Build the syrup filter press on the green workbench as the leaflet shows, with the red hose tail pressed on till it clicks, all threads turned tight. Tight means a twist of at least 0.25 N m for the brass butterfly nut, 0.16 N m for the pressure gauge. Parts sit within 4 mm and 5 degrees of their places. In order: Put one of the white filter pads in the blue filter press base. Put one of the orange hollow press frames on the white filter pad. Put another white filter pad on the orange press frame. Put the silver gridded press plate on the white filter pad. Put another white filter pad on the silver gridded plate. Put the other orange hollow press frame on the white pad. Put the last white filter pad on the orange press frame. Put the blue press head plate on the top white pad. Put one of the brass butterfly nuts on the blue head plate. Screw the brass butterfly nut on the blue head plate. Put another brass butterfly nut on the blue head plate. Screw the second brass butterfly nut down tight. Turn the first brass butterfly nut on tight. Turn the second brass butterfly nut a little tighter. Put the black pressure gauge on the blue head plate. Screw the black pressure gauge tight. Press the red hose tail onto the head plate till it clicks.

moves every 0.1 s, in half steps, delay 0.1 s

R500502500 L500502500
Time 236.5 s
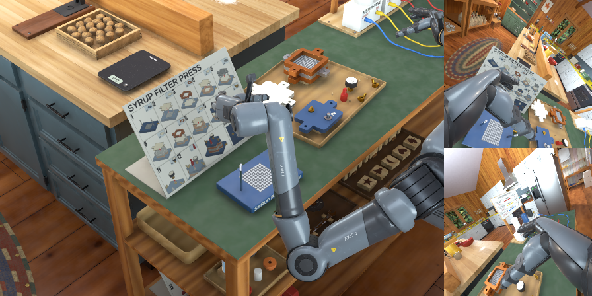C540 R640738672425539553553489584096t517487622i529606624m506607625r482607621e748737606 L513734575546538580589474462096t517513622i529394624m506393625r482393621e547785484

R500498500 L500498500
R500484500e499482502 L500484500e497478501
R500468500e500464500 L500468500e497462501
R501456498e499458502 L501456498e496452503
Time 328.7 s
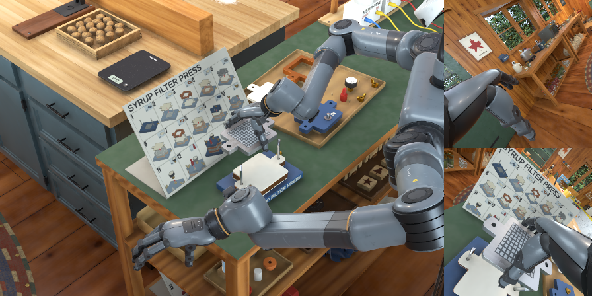C540 R518784595498600499429500571096t521487622i531624613m506620617r481620615e592737646 L467756463456589491588545516096t517513622i529394623m506393625r482393621e586697423

R503498495 L501502494
hold
R504500493
hold
hold
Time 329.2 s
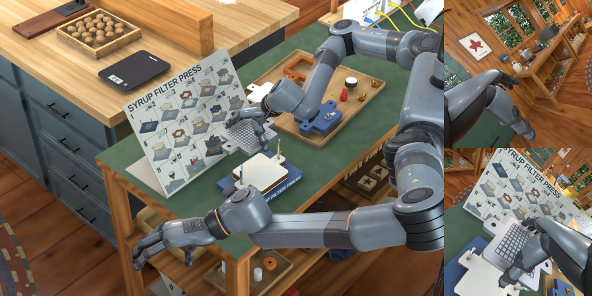C540 R518784594498600499429500571096t521487622i531624613m506620617r481620615e592737646 L467755463456589491588545516096t517513622i529394623m506393625r482393621e586697423

hold
R513502484
R524508472
R532512463
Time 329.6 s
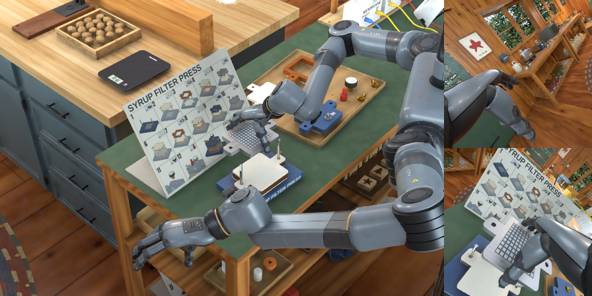C540 R520785592498600498429500571096t521487622i531624613m506620617r481620615e592738645 L467756463456589491588545516096t517513622i529394623m506393625r482393621e586697423

R533512461500500500500
R526516469e517504514
R516516479
R508510490
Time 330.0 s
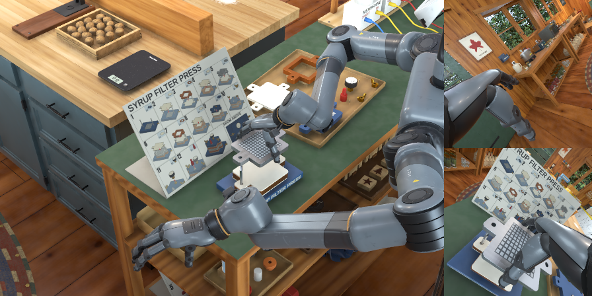C540 R526789586498600498429500571096t521487622i531624613m506620617r481620615e591741644 L467755463456589491588545516096t517513622i529394623m506393625r482393621e586697423

hold
hold
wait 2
R500498496500500500500
hold
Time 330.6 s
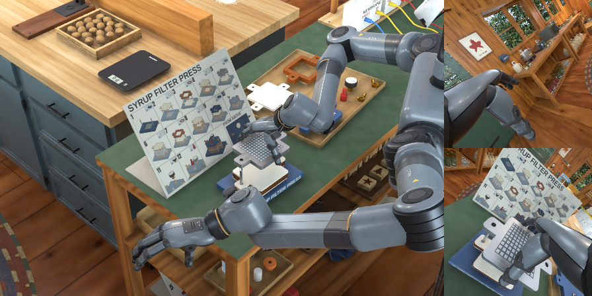C540 R526789586498600498429500571096t521487622i531624613m506620617r481620615e591741644 L467756463456589491588545516096t517513622i529394623m506393625r482393621e586697423

hold
R502502497
R502506497
R500508496
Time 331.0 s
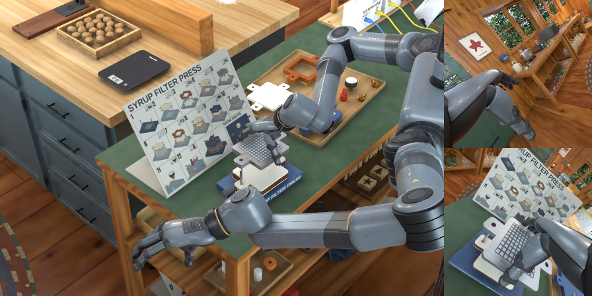C540 R526790586498600498429500571096t521487622i531624613m506620617r481620615e591741644 L467756463456589491588545516096t517513622i529394623m506393625r482393621e586697423

R500506496
R501506494
R503508495
R503506495
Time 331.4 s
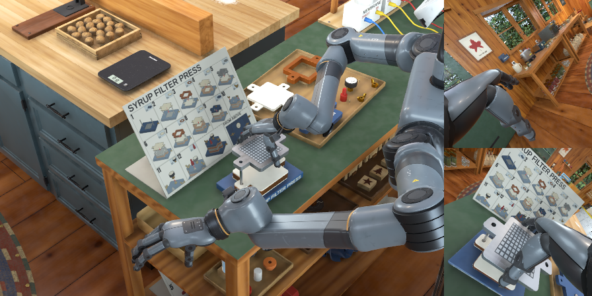C540 R526792586499600498429500571096t521487622i531624613m506620617r481620615e591742643 L467756463456589491588545516096t517513622i529394623m506393625r482393621e586697423

hold
hold
R501512494498500499500
R501528494
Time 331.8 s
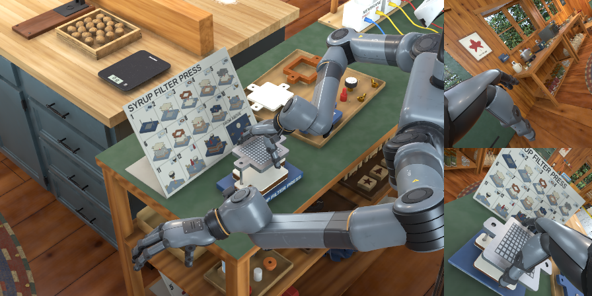C540 R526794586499600497429501571096t521487622i531624613m506620617r481620615e592743643 L467755463456589491588545516096t517513622i529394623m506393625r482393621e586697423

R502542497
R502550497e521514512
R502550497e520510513
R502540497e520508513
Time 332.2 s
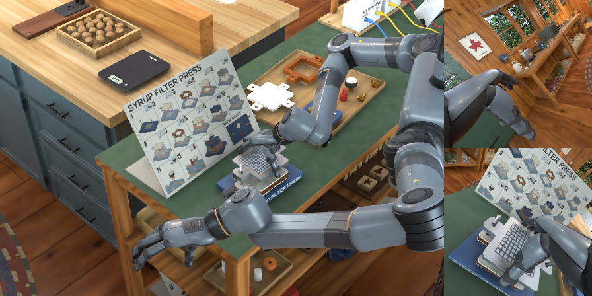C540 R526804586499600497429501571096t521487622i531624613m506620617r481620615e592747642 L467756463456589491588545516096t517513622i529394623m506393625r482393621e586697423

R503528495e517504511
R503518495e517500514
Re516496516
R502500497
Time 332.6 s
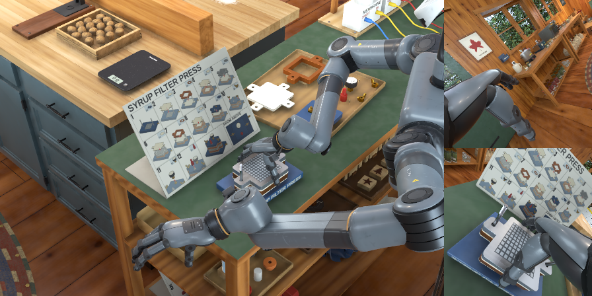C540 R526809586499600497429501571096t521487622i531624613m506620617r481620615e593749642 L467756463456589491588545516096t517513622i529394623m506393625r482393621e586697423

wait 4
R500500496
hold
R501498498
hold
hold
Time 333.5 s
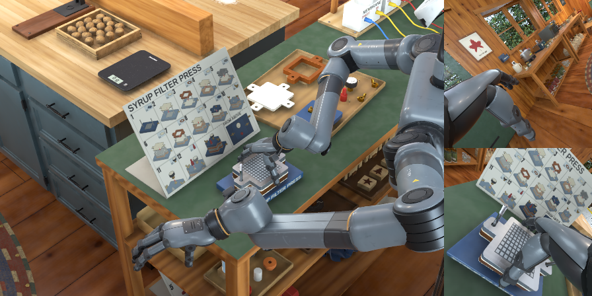C540 R526809586499600497429501571096t521487621i531624613m506620617r481620615e593749642 L467756463456589491588545516096t517513622i529394623m506393625r482393621e586697423

R502502497t497526505i499489506m500486503r501490504
R502498497t499508502i500496502m500495501r500496502
R502484497t500499500i500501500m500501500r500501500
R500462496500502500500t500498500i500501499m500502499r500501499
R500436496t500498499i500503498m500502498r500502498
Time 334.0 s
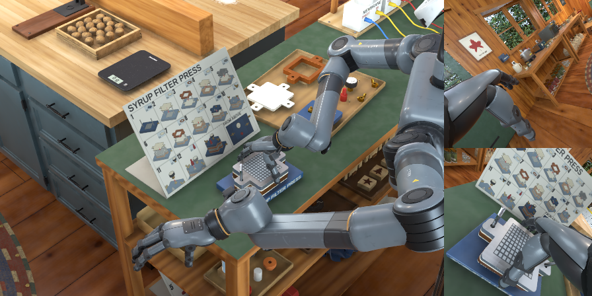C540 R526803586499600497430501571096t521486621i531624613m506621617r481620614e593748642 L467755463456589491588545516096t517513622i529394623m506393625r482393621e586697423

R502420497t500495496i501504496m500504496r499505496e511458529
R502414497t498485490i501506493m500509492r499509491e510452528
R500418496t497482489i501505494m500509492r499507493e510458524
R500438496t497484490r499506493
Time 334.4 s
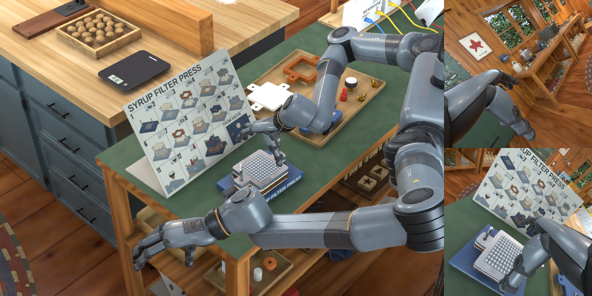C540 R526784586498600497430501571096t519475616i532630606m506630609r480628606e591739644 L467756463456589491588545516096t517513622i529394623m506393625r482393621e586697423

R499460497i500501499
R500482496t499492492r500502498
R500496496t499496496
Ri500499500
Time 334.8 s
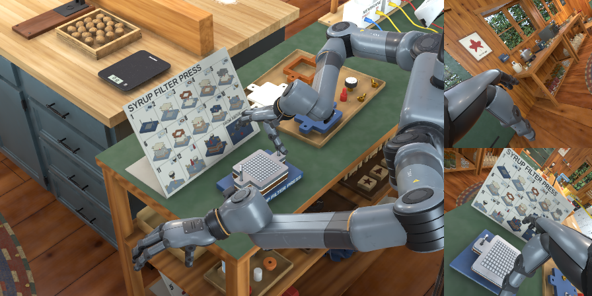C540 R526780586499600497430501571096t517464607i532630606m506631607r479631604e590737644 L467755463456589491588545516096t517513622i529394623m506393625r482393621e586697423

hold
Rt500499499
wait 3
R499502493
hold
hold
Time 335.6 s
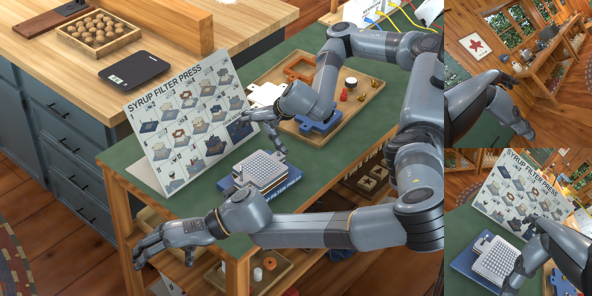C540 R526781586499600497430501571096t517463606i532630606m506631607r479631604e590737644 L467755463456589491588545516096t517513622i529394623m506393625r482393621e586697423

hold
Ri500499501
Rt500505505i499494507m500496504r501491505
Rt500512510i498486513m500489510r504459511
Rt500520513i498481514m500486512r507420490
Rt500518511i498482511m500484512r506423467
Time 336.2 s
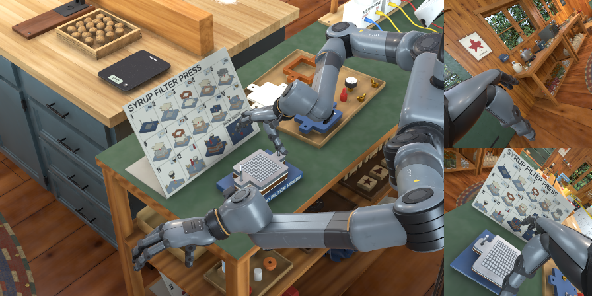C540 R526781586499600497430501571096t517470613i531622615m506625614r482606613e590737644 L467755463456589491588545516096t517513622i529394623m506393625r482393621e586697423

Rt500513507i499488506m500484509r503452457
Rt500507503m500489505
hold
Rr500499494
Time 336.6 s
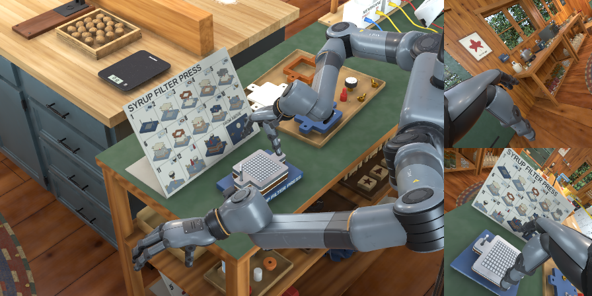C540 R526781586499600497430501571096t517486622i529607623m506608624r487541571e590737644 L467755463456589491588545516096t517513622i529394623m506393625r482393621e586697423

R501500503502496501500t500507502i499495501m500494500
R500494512501490503500t500512502i499489501m500489500
R502488526502484505500t500515502i499489501m500487500
R503482540503476511500i499487500m500487500r500500499
